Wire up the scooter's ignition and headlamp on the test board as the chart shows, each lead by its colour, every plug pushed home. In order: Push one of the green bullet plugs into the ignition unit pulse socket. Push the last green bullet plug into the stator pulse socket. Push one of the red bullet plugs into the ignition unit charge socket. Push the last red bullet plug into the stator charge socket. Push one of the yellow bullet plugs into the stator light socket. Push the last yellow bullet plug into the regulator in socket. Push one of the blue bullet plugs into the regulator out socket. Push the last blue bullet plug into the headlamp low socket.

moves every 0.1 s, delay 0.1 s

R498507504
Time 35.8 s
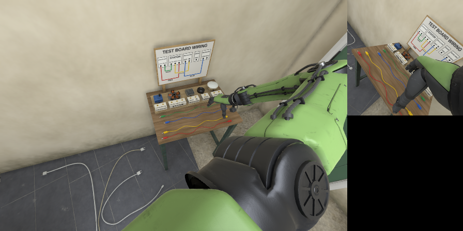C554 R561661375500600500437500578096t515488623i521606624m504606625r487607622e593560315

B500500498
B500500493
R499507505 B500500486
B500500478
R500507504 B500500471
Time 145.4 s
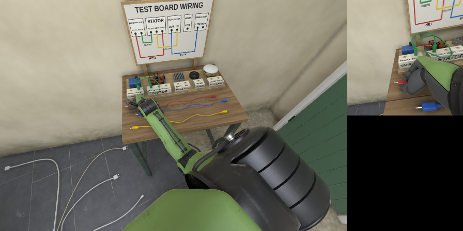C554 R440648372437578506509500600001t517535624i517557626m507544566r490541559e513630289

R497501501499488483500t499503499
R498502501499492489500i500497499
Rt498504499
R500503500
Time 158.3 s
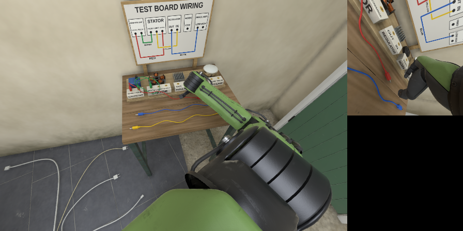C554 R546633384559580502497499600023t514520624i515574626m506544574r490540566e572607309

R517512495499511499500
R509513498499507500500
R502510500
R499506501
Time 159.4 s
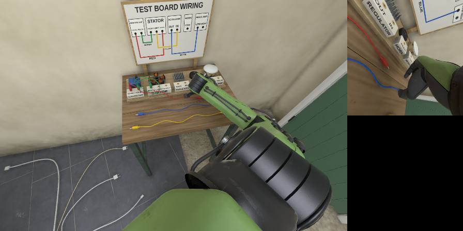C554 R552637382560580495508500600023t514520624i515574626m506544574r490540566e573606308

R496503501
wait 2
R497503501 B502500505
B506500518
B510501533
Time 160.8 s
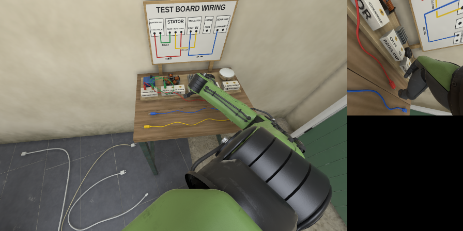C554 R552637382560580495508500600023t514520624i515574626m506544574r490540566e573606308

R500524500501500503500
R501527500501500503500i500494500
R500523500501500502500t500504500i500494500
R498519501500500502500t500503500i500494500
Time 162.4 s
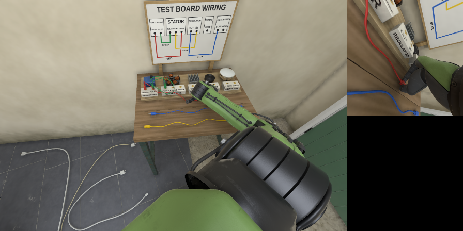C554 R554648382556583496508500600001t515534624i516556626m506544573r490540565e574608305

R496506500t502515495i503484494m500500497r500500497
Rt502515495m500500497r500500497
Rm500500497
Rm500500497r500500497
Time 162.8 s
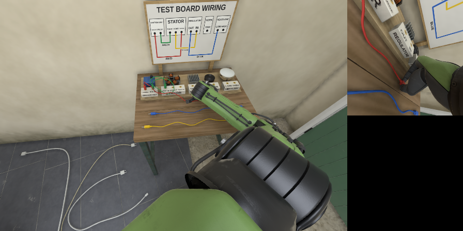C554 R554648382556583495508500600000t515535624i517556626m506544569r490540561e574608305

hold
R495505500500501500500t502515495i502482493m500500497r500501497
R493498497504503503500t502516494i502481492m500500497
R490489492508506505500t502517494
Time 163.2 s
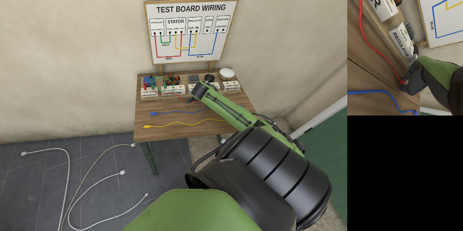C554 R554648382555583495509499600001t515534624i516556626m506544566r490541558e575608304

R485477484512509507500t502512496i502487495m500501498r500501499
R479469476514510510500t502507498i502492497m500501498
R472469470514509512500t502509498i502491497r500501499
R468473466512506514500t502511497i502489496r500501499
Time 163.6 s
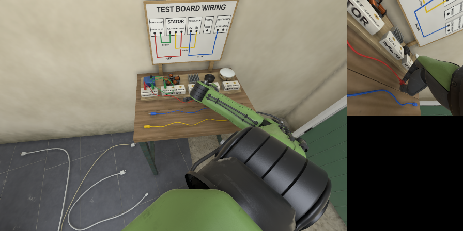C554 R546635373543590506524482595002t516534624i516556626m506545563r490542556e581603303

R465479464510504515500t502513496i502487495
R462482465509503518500t502515495i502485494
R458486472508502521500t502516495i503483494
R457488481508500523500t502518494i503482493
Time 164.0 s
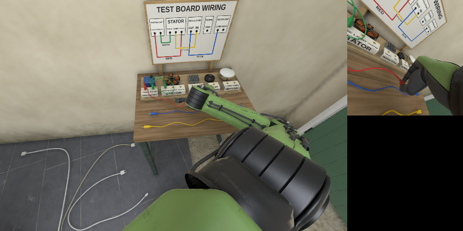C554 R534627361523596517532476592001t516534624i516556626m506545562r490543556e581605301

R458488496509500524500
R461488512511501524500t502512496i501487495
R469490529512503522500t502508498i500492497
R476493541512504520500i501491497
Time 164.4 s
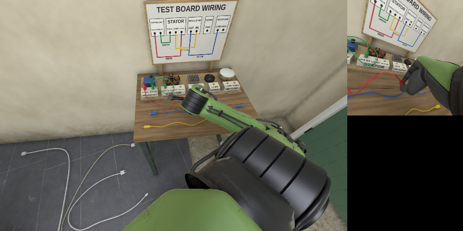C554 R517621363491595530541476588001t515534624i517556626m506545562r490543556e577609301

R483498548511504520500t502511497i501489496
R488504550511503520500t502513496i502487495
R492511550510503522500t502515495i502485494
R495516548509502523500t503517494i503484494
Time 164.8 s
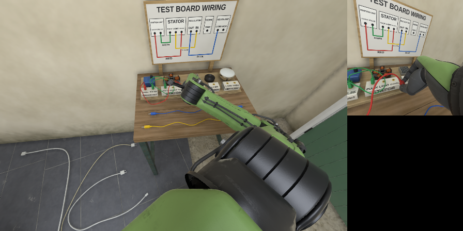C554 R511619383468584544552477582002t516534624i516556626m506545562r490543556e576607304

R498521540507500523500t503519493i503483493
R500523531505499522500
R501522520503499519500t502518494i503482493
R500520511502498515500
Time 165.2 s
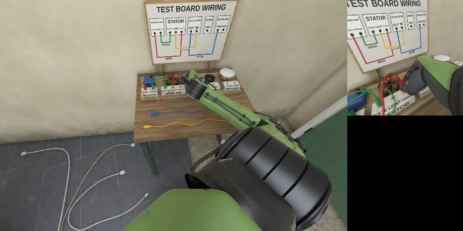C554 R509626399442564550558489581001t516534624i516556626m506545562r490543556e576607304

R500516505501498511500
R500512502501499507500t502512496i502487495
R501508500500500504500t502507498i501492497
hold
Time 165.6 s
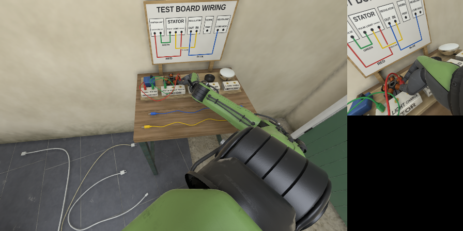C554 R509629402434556550557495582001t516534624i516556626m506545562r490543556e577607303

R500504497m500500501
hold
hold
hold
hold
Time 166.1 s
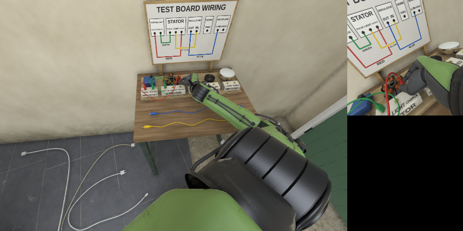C554 R509629402434556550558496582002t516534624i516556626m506545563r490543556e577607303

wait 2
R501504496
R502505495
R502505494
hold
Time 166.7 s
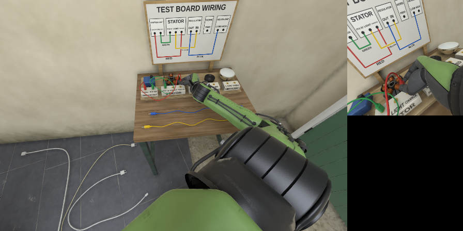C554 R510629401434556549558496582002t516534624i516556626m506545563r490543556e578606303

hold
hold
R500506497500499500500
R500508497500499501500
R500509497500499501500
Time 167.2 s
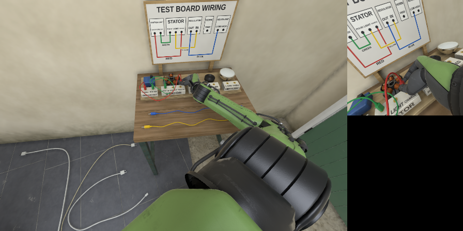C554 R510630401433556549557496582002t516534624i516556626m506545563r490543556e578606303

R500508497
R500507497500499500500t500509497r500500501
R500507497
R500508498500499500500
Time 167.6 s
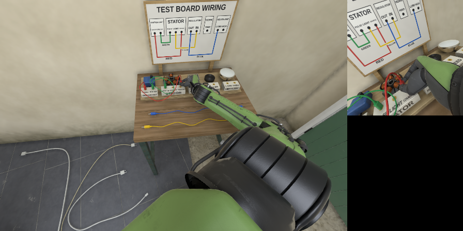C554 R510631401432555548556497583002t516534624i516556626m506545563r490543556e578607302

R500508498
R500508498t501510497i502489496
Rt502512497i502488496r500500499
Rt502514496i503486495
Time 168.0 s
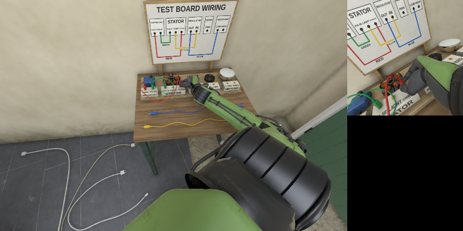C554 R510632401432555548555497583002t516534624i516556626m506545563r490543557e578607302

Rt502515495i503485494
Rt502517494i503482493m500500499
Rt501515495i501484494
Rt501509497i500490496
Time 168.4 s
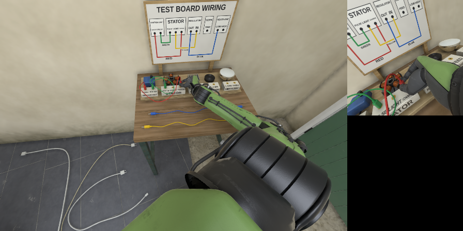C554 R510633401432555548555497583001t516535624i518556626m506545563r490543556e578607302

Ri500491497
Rt502510497i502489496
Rt502512496i502488496
Rt502514496i502486495
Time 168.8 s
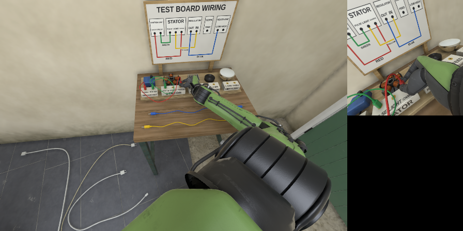C554 R510632401432555548555497583001t516534624i517556626m506545562r490543556e578607302

Rt502519493i503481492m500500501
R500505497499502501500t504528488i505472486r500500501
R500507496498503502500t504529487i505470485
R500509497t503527488i504473486
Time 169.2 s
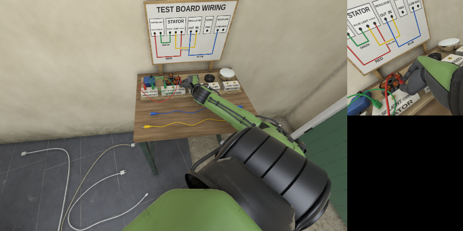C554 R510633401432555548557499582000t516535624i517556626m506545563r490543556e577608302

R500512497500499500500t504529487i506470485m500500499r500500499
R499514497500498500500
R499515497
R499517496499499500500
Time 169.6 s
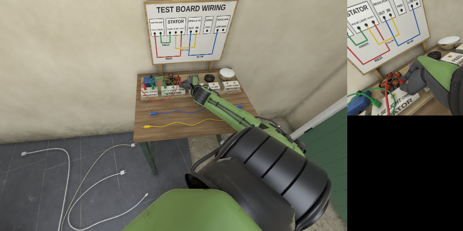C554 R510634401431554547556499583000t517536624i516556626m506545562r490543555e576609302

R499517496
R499515497
Rt501526488i507468484
R500513498
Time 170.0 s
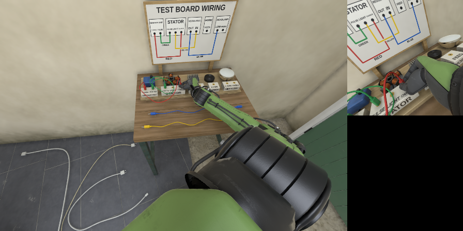C554 R510636402430554547555499584000t519537623i516557626m506545562r490543555e576609302

R501512499
R501509498
R500507497499501499500
R500507497
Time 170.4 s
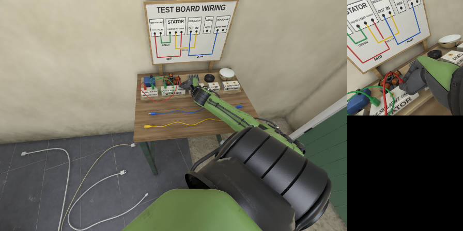C554 R510636401431555547555499583000t519537623i516557626m506545562r490543555e576609301

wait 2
Rt500520492i504477490
R500507497t500506498i501493498
R500506497t500499500i500501500
Rt500498500i499502500
Rt499497500i499503500
R500502497500501500500t499496500i499504499m500500501r500500501
